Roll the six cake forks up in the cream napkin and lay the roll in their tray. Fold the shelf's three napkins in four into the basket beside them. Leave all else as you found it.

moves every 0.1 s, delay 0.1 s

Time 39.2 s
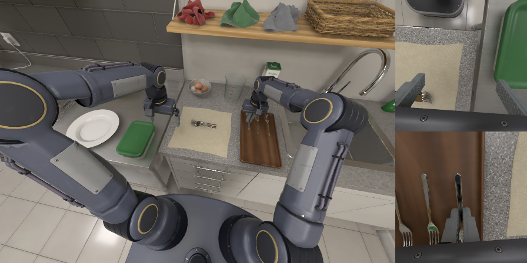C554 R571649379500600500401500515006e579560307 L465622353500600500402500521110e433534287 E511554

R488490499500483500500e501501500
R483491499500483500500
R479492499500483499500
R474492499500482500500
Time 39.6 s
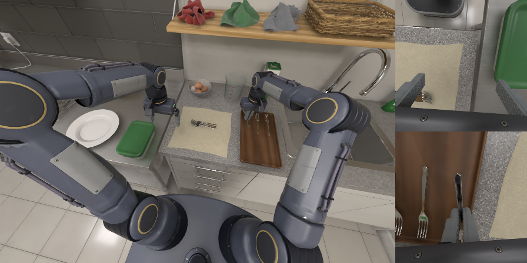C554 R567644379500600500400500493006e579560306 L465622353500600500402500521110e433534287 E511554

R472493499500483500500
R471494499500483500500
R470495499500483500500
R470495499500483500500
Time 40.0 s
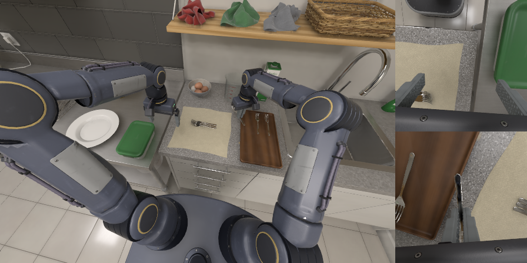C554 R555641380500600500405500468006e575559307 L465621353500600500402500521110e433534287 E511554

R471496499501483500500
R473498498500483500500
R474500498500483500500
R474501499500483500500
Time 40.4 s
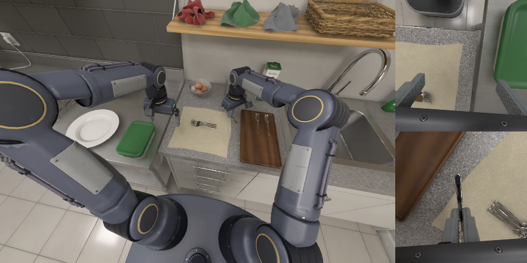C554 R543640379500600500417500445006e570560309 L465622353500600500402500521110e434534287 E511554

R472502500501483501500
R470503499500483501500
R470504499500483500500
R471506499500483500500
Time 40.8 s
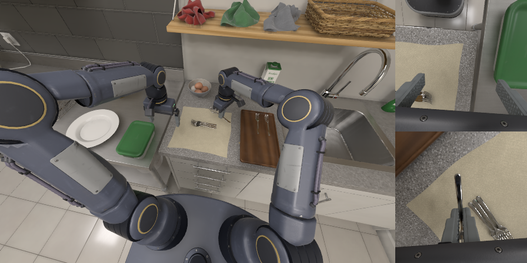C554 R531641379500600500433500426006e565562311 L465622353500600500402500521110e433534287 E511554

R472506499501482500500
R474507498501483500500
R477507498500483500500
R482507499500483500500
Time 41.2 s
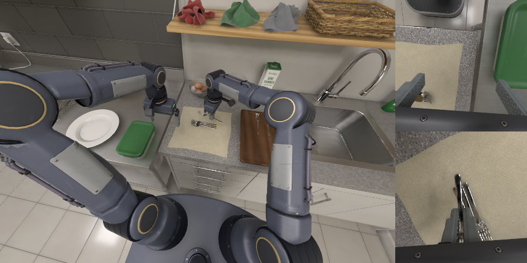C554 R519644379500600500455500411006e558565314 L465622353500600500402500521110e434534287 E511554

R487508499500483500500
R491508499501484501500
R496508499500490501500
R500507499
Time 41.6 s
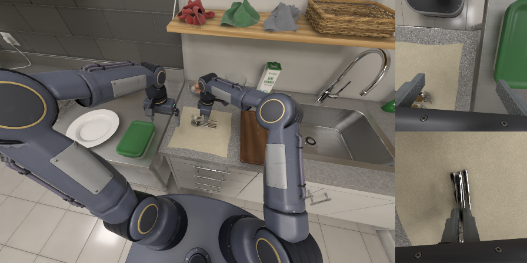C554 R513648379500600500478500402006e556569316 L465622353500600500402500521110e434534287 E511554

R501508499
R501509499
R501510499
R501509499
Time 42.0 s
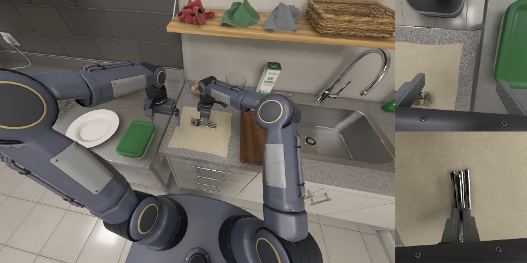C554 R512652379500600500481500402006e555570318 L465622353500600500402500521110e434534287 E511554

R500505499
hold
hold
R501499498
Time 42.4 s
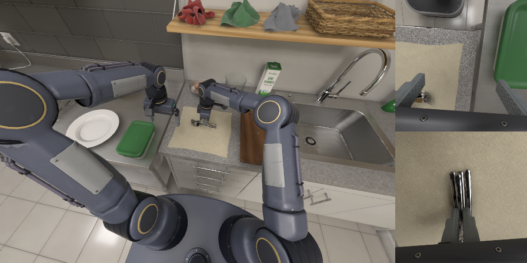C554 R512655379500600500480500402006e555572318 L465622353500600500402500521110e434534287 E511554

hold
R501499499
R501499499500499500510
R501499499500499500508
hold
R500499499
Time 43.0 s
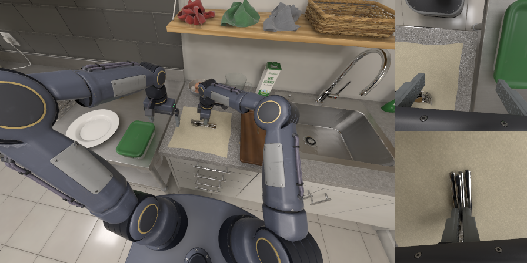C554 R512655379500600500481500402006e555571318 L465622353500600500402500521110e434534287 E511554

hold
hold
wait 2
R501493499500502500500
R501486499500503500500
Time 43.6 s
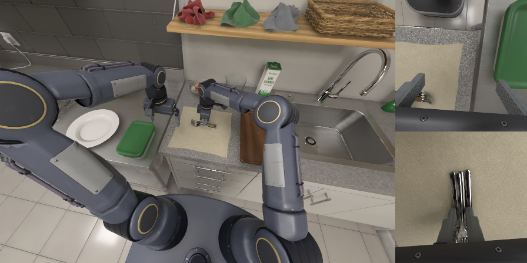C554 R512654379500600500481500402014e555572318 L465622353500600500402500521110e434534287 E511554

R500483499501504500500
R501485498501505500503
R506487498500510500500
R512488499500516500506
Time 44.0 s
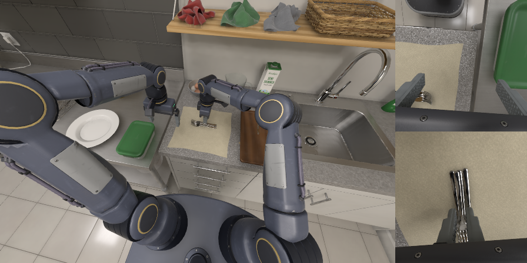C554 R512649379500600500476500403014e555569317 L465622353500600500402500521110e434534287 E511554

R521489499500519500500e513494496
R530489498500520500507
R538489497500520500500
R542490497500520500503
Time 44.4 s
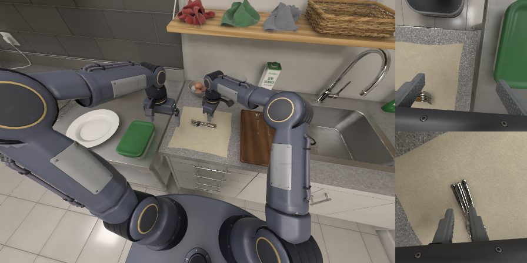C554 R521644379500600500452500412021e560565314 L465622353500600500402500521110e434534287 E511554

R544492497500520500500
R543493498500519500503
R543495498500520500500
R539497497499519500500
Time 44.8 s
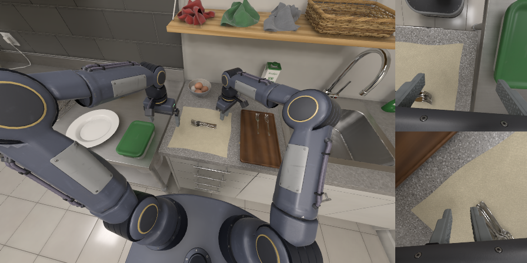C554 R539641379500600501428500431027e569560309 L465622353500600500402500521110e434534287 E511554

R537499497500519500500
R534501498500517500500
R535502498500517500500
R537503498500517500500
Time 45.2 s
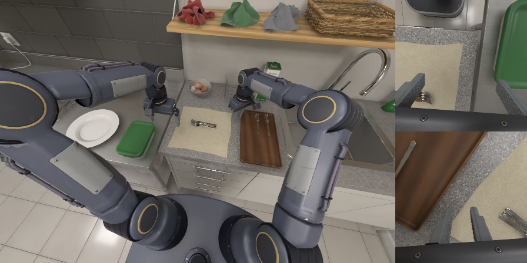C554 R554641378500600500412500452027e576558306 L465621353500600500402500521110e433534287 E511554

R538505498500517500500
R537506498500516500500
R535507498500517500500
R532508498500517500500
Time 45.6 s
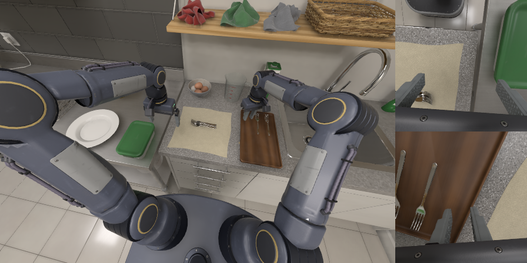C554 R570643378500600500403500476027e581558304 L465621353500600500402500521110e433534287 E511554

R527508498500516500500
R523509498500517500503
R517509498500517499500
R510509499500516499500
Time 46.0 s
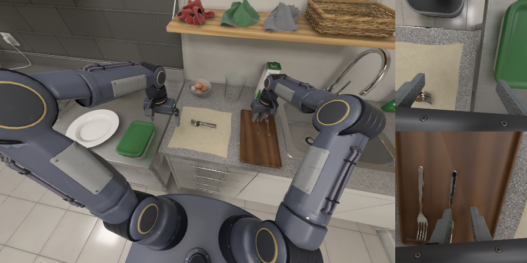C554 R582647377499600500400499501027e585560304 L465621353500600500402500521110e433534287 E511554

R504508499500510500500
R501508499
R500510499
R500511499
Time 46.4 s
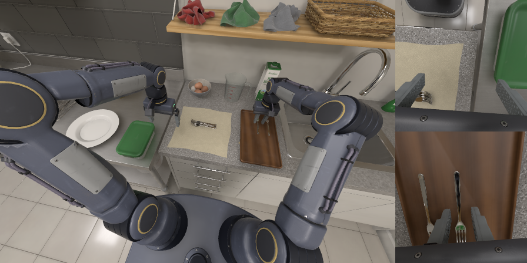C554 R585651377500600500401500516030e585561305 L465621353500600500402500521110e433534287 E511554

R500511499
R500511498
R500507499
hold
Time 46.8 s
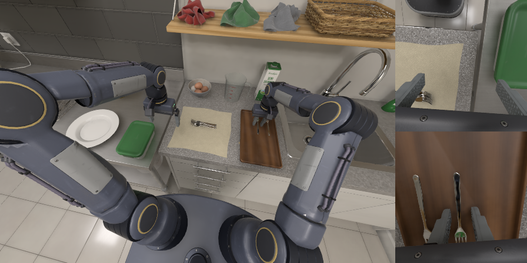C554 R585656377500600500401500515030e585563306 L465621353500600500402500521110e433534287 E511554

hold
hold
R500499499500500500469
hold
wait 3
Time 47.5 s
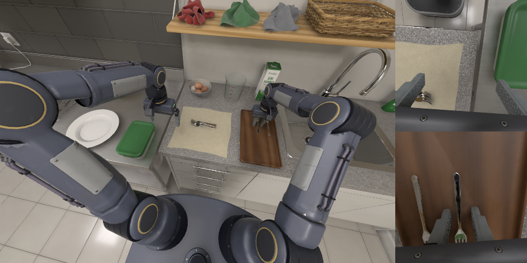C554 R585656377500600500401500515030e585564306 L465621353500600500402500521110e433534287 E511554

hold
hold
hold
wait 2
R499489499
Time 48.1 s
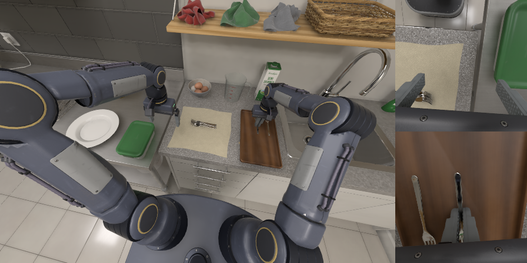C554 R585656377500600500401500515005e585564306 L465621353500600500402500521110e433534287 E511554

R499480499
R500478499
R500482498500499500500
R496485499501493500500
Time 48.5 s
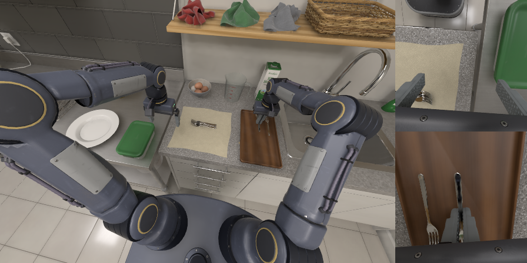C554 R585650377500600500401500515005e585561305 L465621353500600500402500521110e433534287 E511554

R492487499501487500500
R485490499500483500500
R479491499500483500500
R473492499500483500500
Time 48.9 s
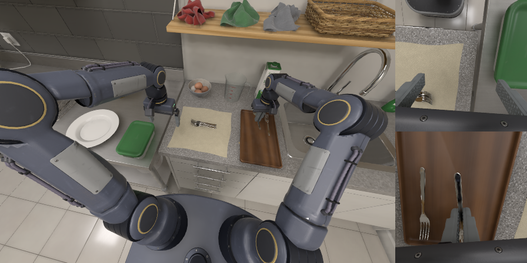C554 R580645377500600500400500496005e584559303 L465621353500600500402500521110e433534287 E511554

R470492499500483500500
R466493499500483500500e492500504
R464494499500483500500
R462494499500482500500
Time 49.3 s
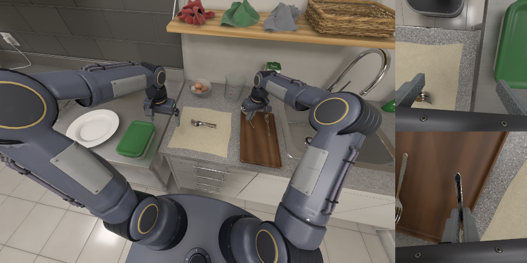C554 R567642377500600500404500471005e581558304 L465622353500600500402500521110e433534287 E511554

R463495499500482500500
R464497499500483500500
R466498499500483500500
R468499499501483500500
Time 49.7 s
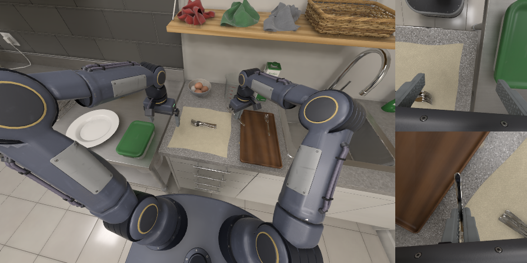C554 R551640377500600500415500447005e575558306 L465622353500600500402500521110e433534287 E511554

R468500499501483500500
R466502498500483500500
R465503499500483500500
R463504499500483500500
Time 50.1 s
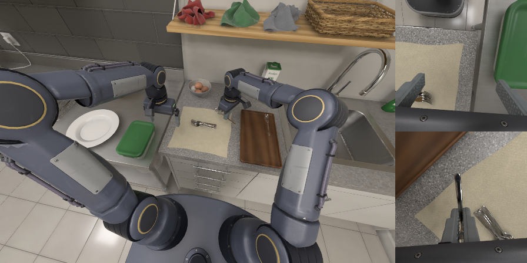C554 R537641377500600500431500428005e570559308 L465622353500600500402500521110e434534287 E511554

R463505499500483501500
R464506498500483501500
R468506498500483500500
R472506499501483500500
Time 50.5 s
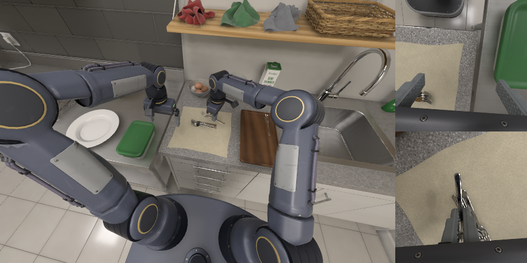C554 R522644377500600500451500413005e562563312 L465622353500600500402500521110e434534287 E511554

R476507499501482500500
R484507499500483500500
R490506499500484500500
R495507499500490501500
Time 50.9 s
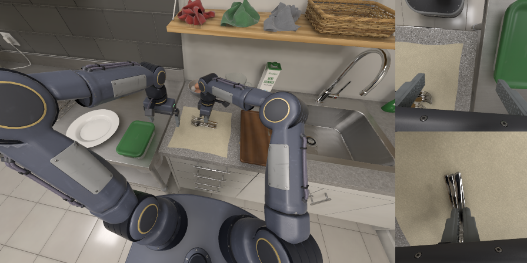C554 R513647377500600500475500403005e557566315 L465622353500600500402500521110e434534287 E511554

R499508499
R501509499
R501509498
R501509499
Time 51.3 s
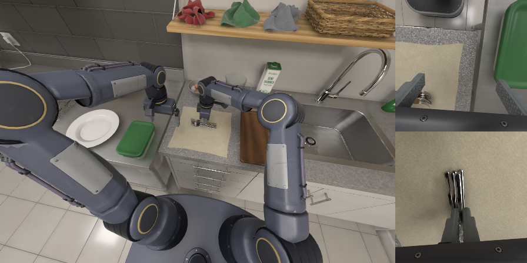C554 R512651377500600500481500402005e556568316 L465622353500600500402500521110e434534287 E511554

R501509499
R501505499
hold
hold
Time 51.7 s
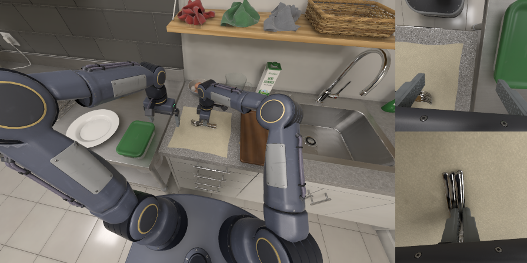C554 R512654377500600500481500402005e556570317 L465622353500600500402500521110e434534287 E511554

R501499499500500500510
R501499499500500500508
hold
hold
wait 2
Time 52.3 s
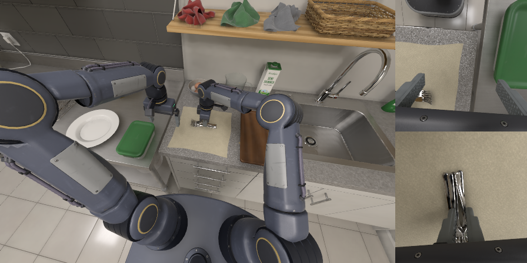C554 R512654377500600500481500402013e556570317 L465622353500600500402500521110e434534287 E511554

hold
hold
R500493499501501500500
R500486499501503500500
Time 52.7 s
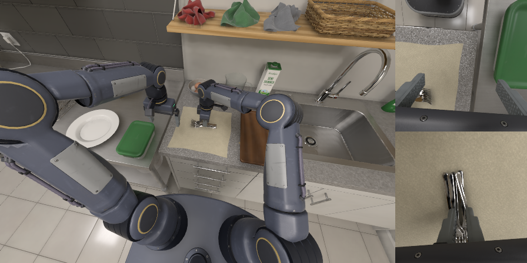C554 R512654377500600500480500402013e556570317 L465622353500600500402500521110e434534287 E511554

R500484499500503500500
R502486499500504500503
R507487498500510500500
R514488498500517500506
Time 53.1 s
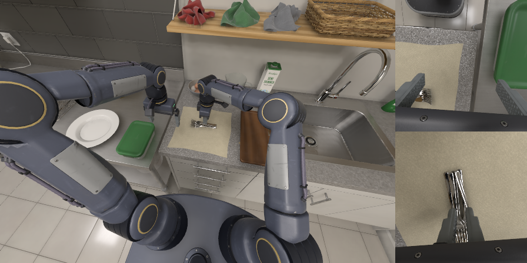C554 R512648377500600500474500403013e556567316 L465622353500600500402500521110e434534287 E511554

R525489498500520500500e515492494
R535490498500520500508
R544491497500519500500
R550491497500520500503
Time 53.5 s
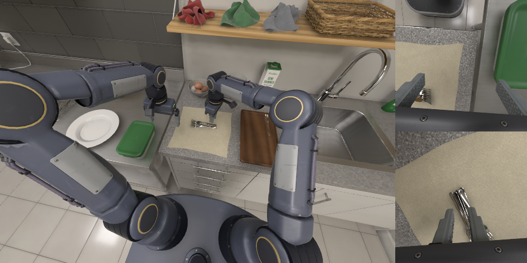C554 R524643377500600501448500414021e562563312 L465622353500600500402500521110e434534287 E511554

R553492497500520500500
R552494498500519500503
R550496498500520500500
R547497498500520500500
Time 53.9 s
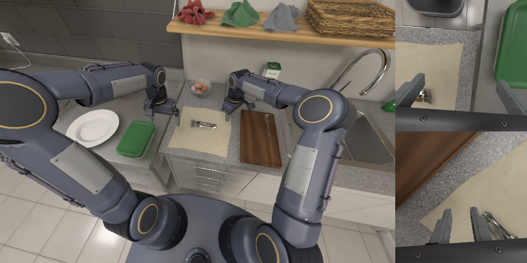C554 R546641376500600501426500433027e572558307 L465622353500600500402500521110e433534287 E511554

R543499497499518500500
R542501497500517500500
R543502498500516500500
R544503498500516500500
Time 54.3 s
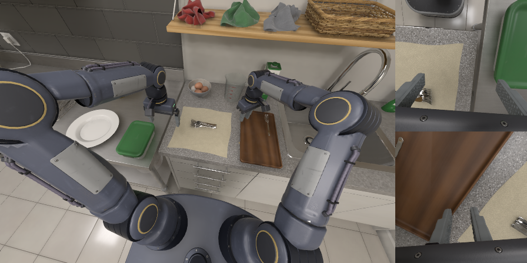C554 R564641375500600500410500455027e580557303 L465622353500600500402500521110e433534287 E511554

R544505498500516500500
R544507498500517500500
R542507498500517500500
R538508497500516499500
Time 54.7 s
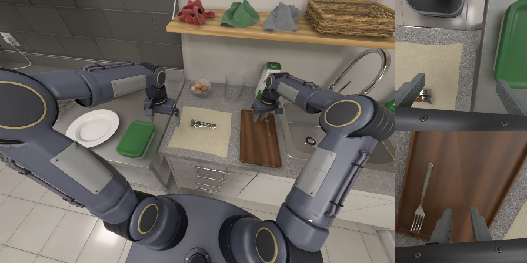C554 R583643375499600500402499478027e586558301 L465622353500600500402500521110e433534287 E511554

R532508498500516499500
R527508498500516500503
R519508499500516500500
R513509499500515500500
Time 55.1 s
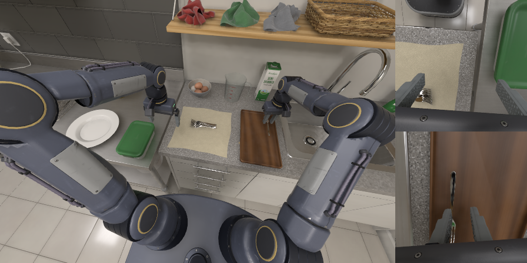C554 R596647374500600500400500502027e590560301 L465622353500600500402500521110e433534287 E511554

R505509499500509500500
R501509499
R500510498
R500511498e504506502
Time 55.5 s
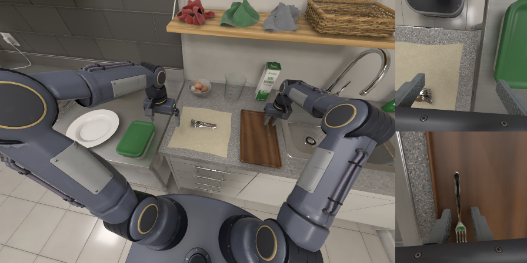C554 R598651374500600500401500513030e591562302 L465622353500600500402500521110e433534287 E511554

R500511499
R499510500501501500500
R499506499
hold
